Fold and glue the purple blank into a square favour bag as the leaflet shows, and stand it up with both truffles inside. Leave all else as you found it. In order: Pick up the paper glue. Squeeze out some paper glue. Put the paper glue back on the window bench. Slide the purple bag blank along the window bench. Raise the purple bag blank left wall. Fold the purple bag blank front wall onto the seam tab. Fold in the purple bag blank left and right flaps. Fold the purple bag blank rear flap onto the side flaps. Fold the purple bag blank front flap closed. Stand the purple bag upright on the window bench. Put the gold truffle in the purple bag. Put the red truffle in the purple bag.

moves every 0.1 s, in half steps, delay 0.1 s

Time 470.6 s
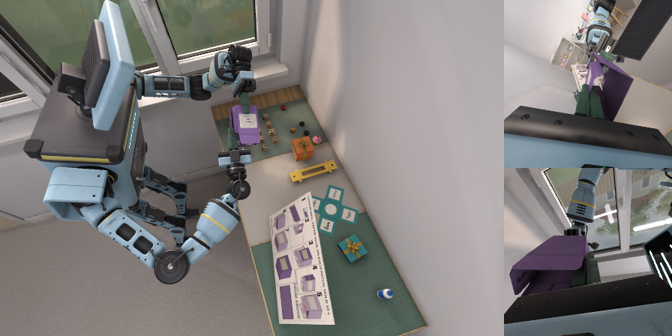C560 R471677390492463592402487486001e427700280 L482673401509537407469589533000e427706472

L500482492505518460500
L498482493505518460500
L496484493506516459500
L493486493506516459500e503496491
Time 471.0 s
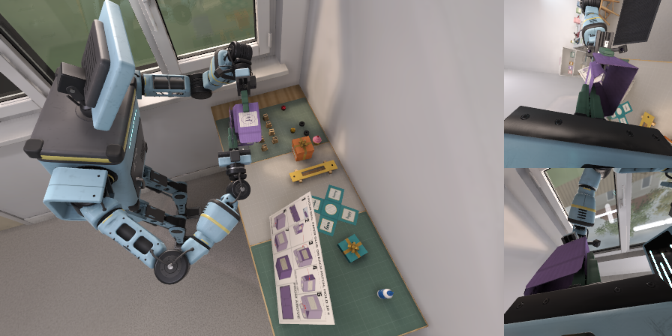C560 R471677390492462592402487486001e427700280 L482668399509537407502593537000e428703471

L490488493505518460500
L490488493505516463500
L493492496502510477500
L499498499501504493500
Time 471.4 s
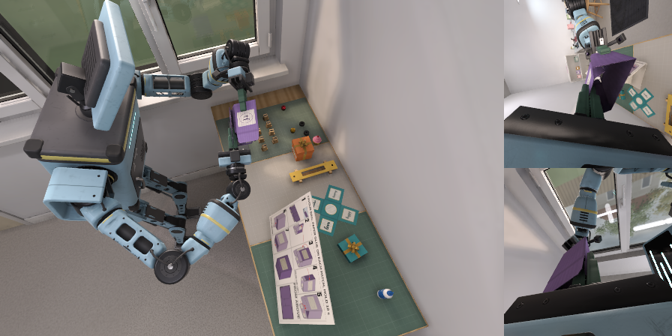C560 R471677390492462592402488486001e427700280 L480666398509537407533587538000e428703470

L500500500
hold
hold
hold
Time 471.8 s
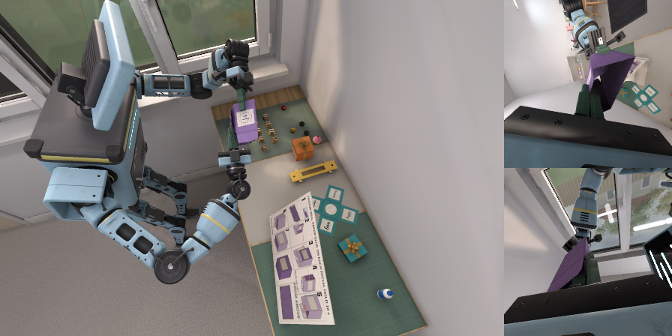C560 R471677390492462592402488486001e427700280 L480666398509537407534586538000e428703470

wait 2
L491498497501504490500
L486494495501506484500
L490496496501504490500
L496498499501502496500
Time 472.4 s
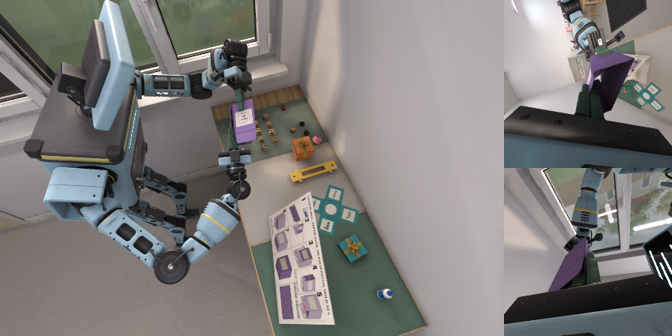C560 R471677390491462592402488486001e427700280 L478665397509537407540584537000e428703470

hold
hold
hold
L496498499
L491498497
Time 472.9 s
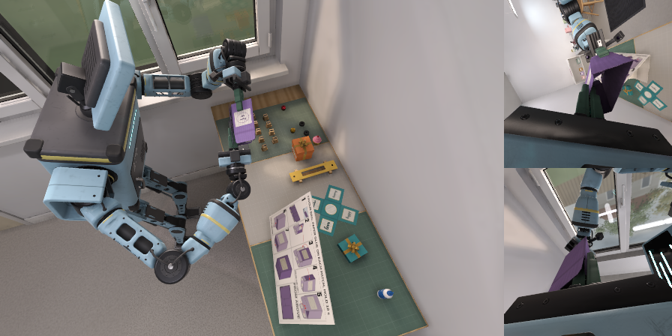C560 R471677390491462592402488486001e427700280 L478665397509537408541583537000e428703471

L489498497
L490498496
L494498497
R500500500499498499500 L501500499
